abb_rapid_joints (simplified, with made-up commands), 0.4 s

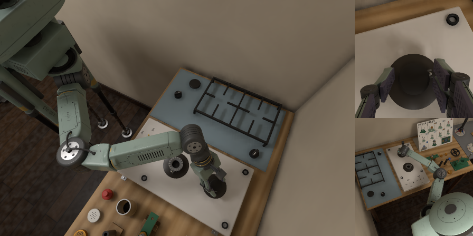R joints 53 95 -82 86 -113 80 58, 906 -152 81, 50 -22 -84, -40 -91 0, 53. Torso joints 604. Base. Camera 835 -303 835, -19 41 -89, 92 39 -2
MoveAbsJ [53.3,95.0,-82.3,86.3,-113.0,80.0,57.9], v10, fine, tool0;
g_MoveTo 52.8;
Set_torso [604.3];
Set_base [0.0,0.0,0.0];

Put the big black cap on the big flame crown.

MoveAbsJ [53.1,96.3,-81.1,86.6,-111.8,81.5,58.2], v30, fine, tool0;
g_MoveTo 78.9;
